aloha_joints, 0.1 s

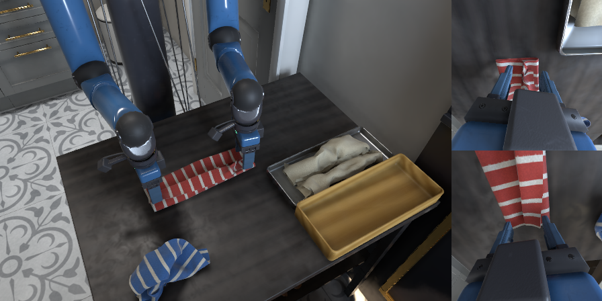R joints -6 5 102 0 -108 -84, 461 -174 41, -1 0 -100, 100 0 -1, 60. L joints -17 10 96 0 -106 96, 475 93 39, 0 0 -100, 98 -20 0, 56. Torso joints 650. Base. Camera 1011 -235 790, -58 29 -76, 46 89 -1
[-0.302, 0.170, 1.673, -0.004, -1.845, 1.670, 0.59, -0.107, 0.093, 1.777, 0.004, -1.877, -1.465, 0.64, 0.650, 0.000, 0.000, 0.000]

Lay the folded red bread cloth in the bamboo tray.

[-0.319, 0.094, 1.771, -0.002, -1.842, 1.748, 0.56, -0.111, 0.029, 1.851, 0.001, -1.859, -1.462, 0.61, 0.650, 0.000, 0.000, 0.000]
